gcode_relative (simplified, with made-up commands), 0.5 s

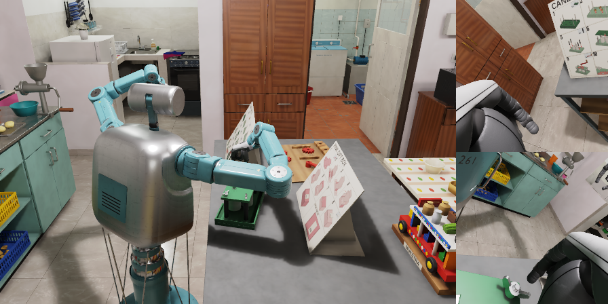R 377 -220 143, -1 5 -100, 8 100 5, 21, tips 15 22 124, 15 73 125, 6 43 69. L 498 327 283, 0 0 -100, -100 1 0, 15, tips 15 -25 124, 15 -68 125, 6 -44 74. Base. Camera -773 -1082 854, 71 57 -41, 63 -78 -1

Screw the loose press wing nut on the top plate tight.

T1 G91 G1 X-16.4 Y6.7 Z0.9 A-1.1 B0.1 C0.0 S25.4
T1 M100 (index) -0.2 -3.0 0.9
T1 M100 (middle) 0.0 0.0 3.8
